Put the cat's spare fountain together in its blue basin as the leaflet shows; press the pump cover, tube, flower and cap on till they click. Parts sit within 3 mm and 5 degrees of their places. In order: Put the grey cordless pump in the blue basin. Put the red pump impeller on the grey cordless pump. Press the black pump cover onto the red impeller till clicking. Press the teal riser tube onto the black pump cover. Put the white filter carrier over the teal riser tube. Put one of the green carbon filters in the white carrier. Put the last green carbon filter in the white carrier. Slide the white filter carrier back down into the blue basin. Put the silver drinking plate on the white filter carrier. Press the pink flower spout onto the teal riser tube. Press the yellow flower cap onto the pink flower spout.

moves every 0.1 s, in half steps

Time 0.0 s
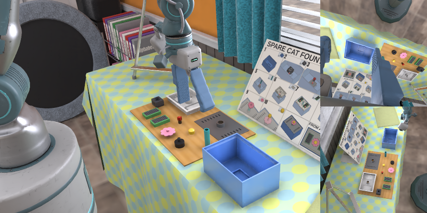C529 R503609443500600499450501586090e430485433

R497498501
R496500507
R493506517
R487516534
R482526554500498500500
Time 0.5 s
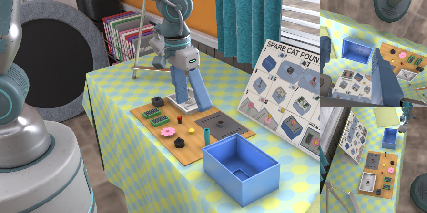C529 R502612449500600499449501586090e431485435

R478534573500488500500
R473540586500474500500
R470542592501464498500
R469542596503462500500
R471540595503462500500
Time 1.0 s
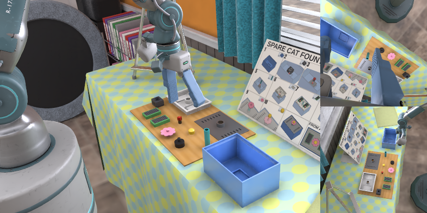C529 R496622469500600498431501573090e435488445

R471540597503462500500
R473538598503462500500
R471536598503462500460
R471536598502462499460
R471536596502464499460
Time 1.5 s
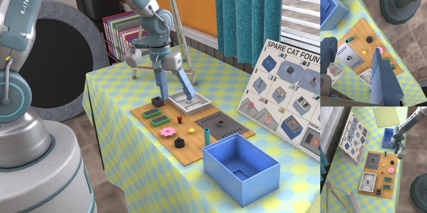C529 R489633495501600499411501545080e439495461

R471534598503464501466
R472534599503462501500
R473534598503462501500
R473534599502462499500
R473534597502462500500
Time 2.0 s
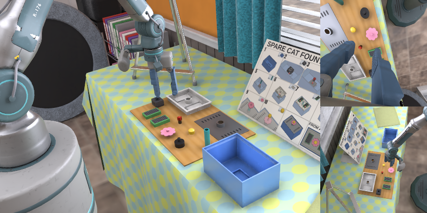C529 R482643521500600499401501513046e440504478

R472534596502462500500
R474534596504462502500
R473534596504462500500
R472538596502462500500
R472540595502462500500
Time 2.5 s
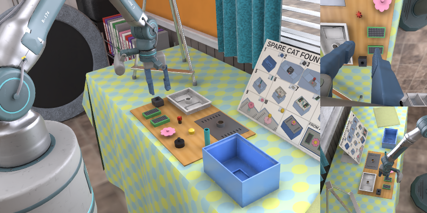C529 R474654550500600499403500475046e438518495

R475544593502464500500
R476548589504464501500
R478552577504470501500
R483552558503484499500
R491544536503494499500
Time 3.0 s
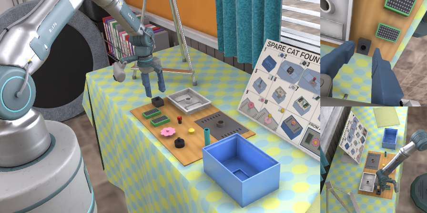C529 R469668570500600499412500452046e436535509

R496532516
R500516504
hold
hold
hold
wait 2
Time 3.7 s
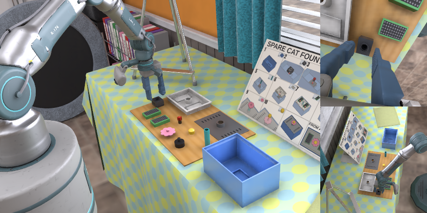C529 R469671571500600500412500452046e437540511

R498494495
hold
hold
hold
R507498499
R512502499
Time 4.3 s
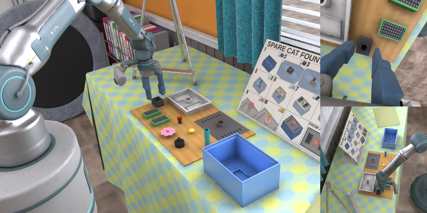C529 R469671571500600500412500452046e437540511

R510508499
R503514499
R499518497
R499520497
R499518497
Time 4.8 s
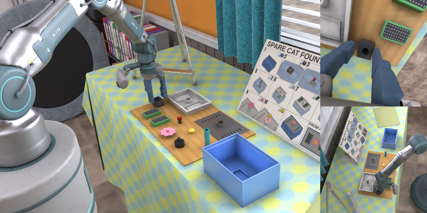C529 R470675571500600500412500452046e438543512

R499516497
R501510498
R501506498
R501502498
R501500498
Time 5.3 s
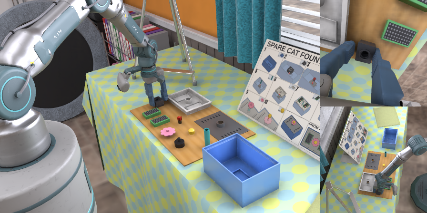C529 R470679571500600500412500452046e439546512

hold
hold
R499496497498502499460
R499496497498502499460
R498496499500500500460
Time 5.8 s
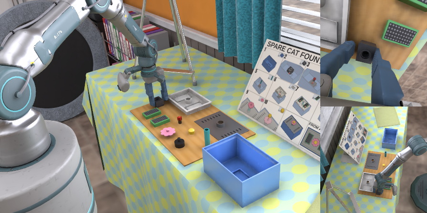C529 R471679572500600499412500453046e438546513

hold
R499498497500500500462
hold
hold
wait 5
R500484496
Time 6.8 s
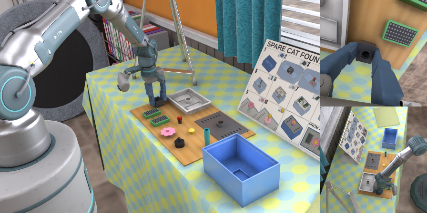C529 R471679572500600499412500453037e438547513

R503468490
R513454471
R525448448
R538450425
R544454413
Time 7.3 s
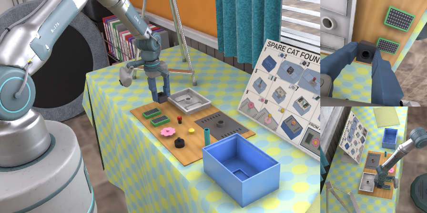C529 R477668560500600500412500453037e441535506

R546460405
R546464405
R547468403
R549468404
R547470403
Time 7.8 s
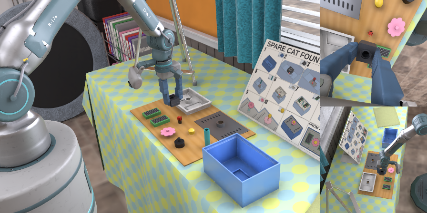C529 R489660535500600500412500452037e448522491

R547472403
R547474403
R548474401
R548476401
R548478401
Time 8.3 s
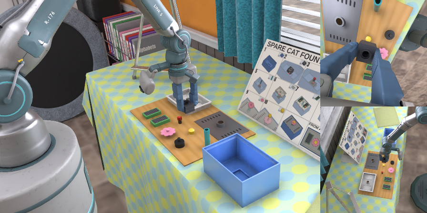C529 R502654509499600500412499452037e455514476

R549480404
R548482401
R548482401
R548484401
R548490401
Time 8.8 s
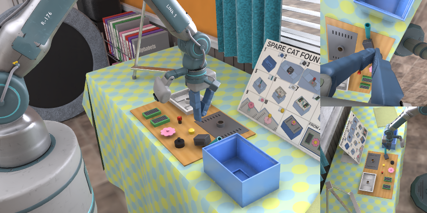C529 R515650483499600500412499452000e461510460

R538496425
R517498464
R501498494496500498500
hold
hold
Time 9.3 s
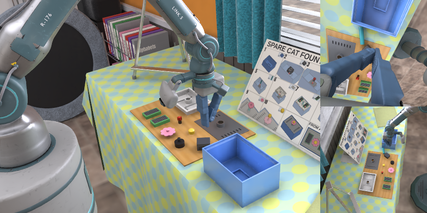C529 R519650476500600498412499452000e463511455

R500498500
hold
R498498499
hold
R497500505500504500500
R498506512497508501500
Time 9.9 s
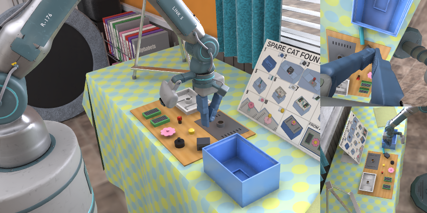C529 R519650477500600498411499454000e463511456

R497508514493516505500
R496508513489528508500
R495506511487534510500
R493506508487534508500
R493504509485534508500
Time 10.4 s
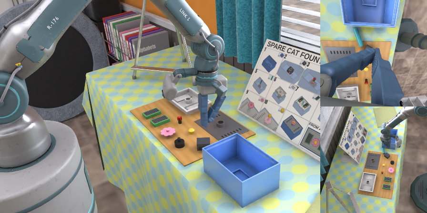C529 R518652480492599490403490477000e466516461

R494504509486534509500
R495506509487536508500
R494508508487536509500
R494506508486534508500
R495506510487534509500
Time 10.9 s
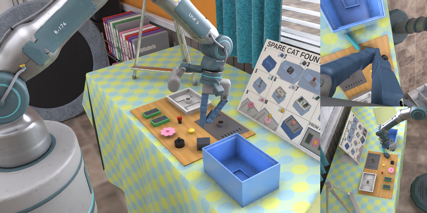C529 R517655482478596481403481514000e470524465

R496506511485534508500
R494506510486534509540
R495506510488534508540
R495504508488534509540
R495504509487534510540
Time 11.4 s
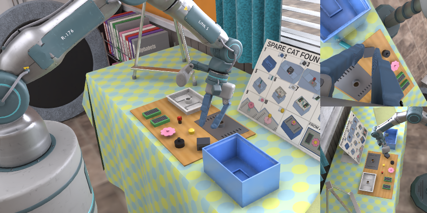C529 R517656485466591479413477543024e475533468

R494506510487534509526
R495508510486534508500
R494506512487536509500
R495506509486536508500
R495506510487534509500
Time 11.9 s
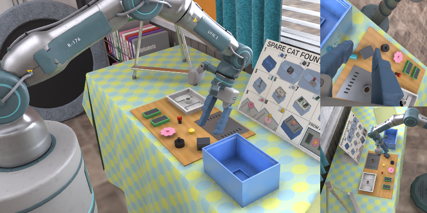C529 R516659488451585481436479574050e479543468

R495506509487534510500
R494508510487534510500
R496508509487534508500
R495508511487534509500
R497506510486536508500
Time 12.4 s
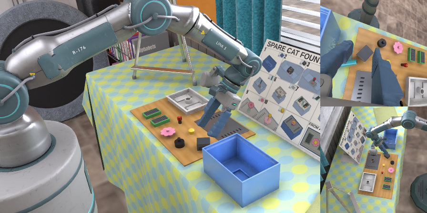C529 R515661491440579488461484591050e483553467

R496508509487536509500
R496508509488534508500
R495508509487534509500
R496506509486534509500
R495510507487534508500
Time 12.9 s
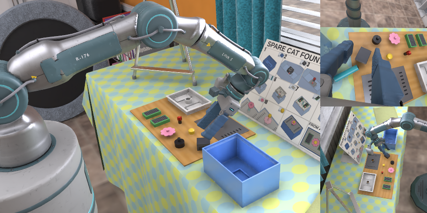C529 R514664493432573498493495600050e486561465

R495512506491528507500
R498514504494518504500
R498510504496508502500
hold
hold
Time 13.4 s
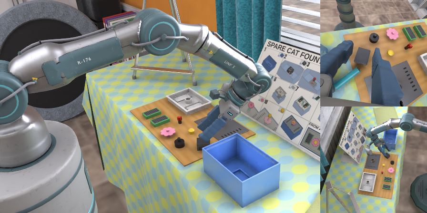C529 R514667494429570505507501600050e488565464

hold
hold
hold
R496498500
R496498502
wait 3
R496504494502502498500
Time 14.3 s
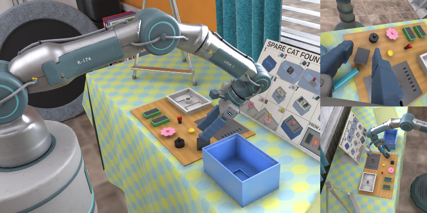C529 R514667495429571505507501600050e487565464

R493514492
R493524492500502498500
R496530498
R498530500
R498528500
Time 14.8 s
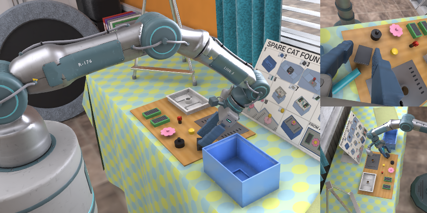C529 R514674494430571506509500600050e488569463

R498522498
R498516498
R498508496
R496504496
R498500498
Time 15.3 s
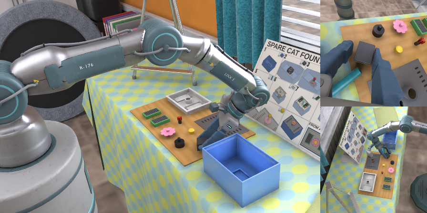C529 R513678493430571506509500600050e488572463

hold
hold
R498498500500500500460
R498498498500500500460
R496496498500500500460
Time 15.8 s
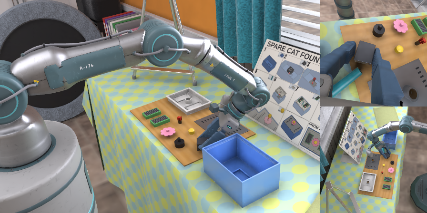C529 R514678493430571506509500600037e489573463

R498496498500500500460
R498496500500500500490
R498498500500500500490
R496496500500500500490
hold
hold
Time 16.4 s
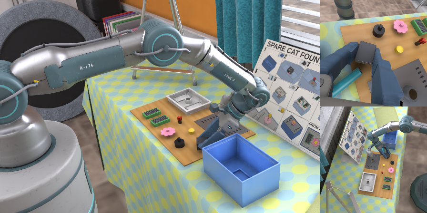C529 R513678493430571506509500600037e489573463

hold
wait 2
R498484502
R496472502500502498500
R496472504493508487500
R499482506486514477500
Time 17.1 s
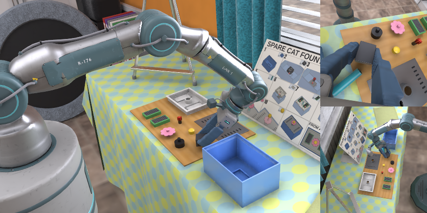C529 R513674494434575506513503599037e488566463

R501488508481516472500
R499492508479516471500
R500494510480516469500
R500494510481516470500
R501494510480516470500
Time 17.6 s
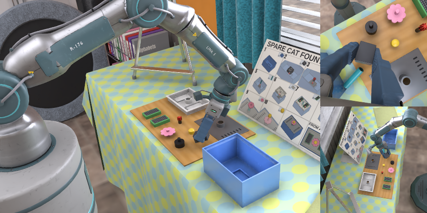C529 R514673496455589501528513595037e482548468

R501494510478518469500
R499496511479518469500
R500496511480516469500
R499496509480516472500
R500496509481516471500
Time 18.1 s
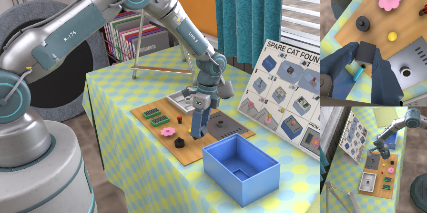C529 R514673499482598488549520585037e473538475

R500498509479516470500
R500498509480516470500
R500498509479518470500
R501498509480518470500
R500500507479516471500
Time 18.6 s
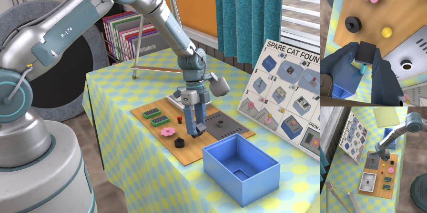C529 R515673502505596472567518572037e466536484

R498498508480516470500
R499498508478518469500
R500498507479518469500
R499500506480518470500
R498500504480516469500
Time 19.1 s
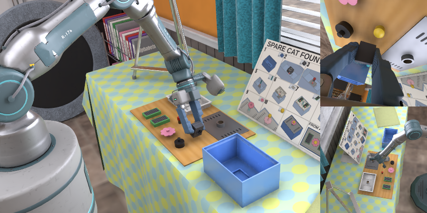C529 R515673505524585453581509558037e460541494

R497502506479516470500
R497502506480516471500
R501506506485514477500
R499508504489508485500
R497504501495504492500
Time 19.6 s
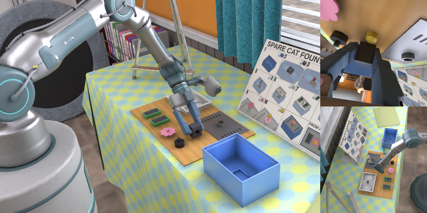C529 R515675507534571439588500548037e457552503

hold
R499496497500500500500
hold
hold
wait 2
R500498496
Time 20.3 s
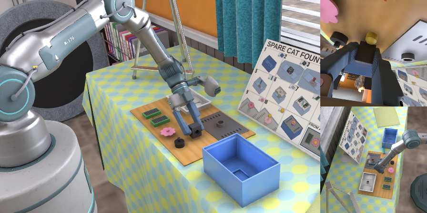C529 R515675507534571438588499548037e456553503

hold
hold
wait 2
R499500497
R500502496497500501500
R500504496
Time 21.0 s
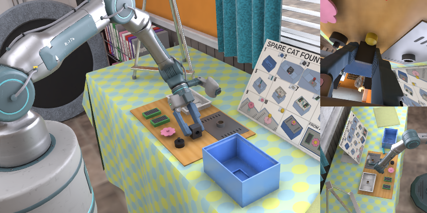C529 R515676506534570438588500548037e457554503

R499504497
R498504499
R498504499
R501502498
R499496497
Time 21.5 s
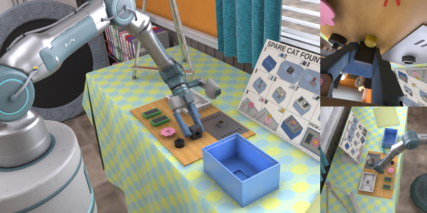C529 R515677506534570437588500548037e457555504

hold
hold
hold
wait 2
R499498497500500500510
R498498499500500500509
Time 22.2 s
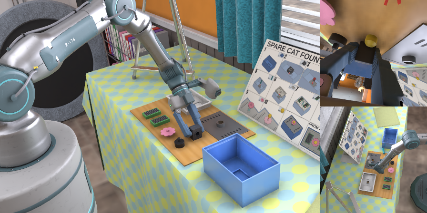C529 R515677506534570437588500548042e457555503

hold
hold
R501496498
R503494499
R503482499
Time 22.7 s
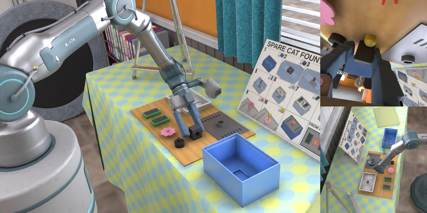C529 R516677507534570437588500548046e457555503

R501464498
R499452497
R498452496
R498464499508500502500
R497480501518500508500
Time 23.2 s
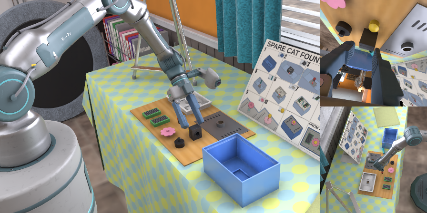C529 R516667507533573440588499548046e455546501

R499490502528500515500
R499494502532500517500
R499492502533502518500
R497492501533502518500
R499490502533500518500
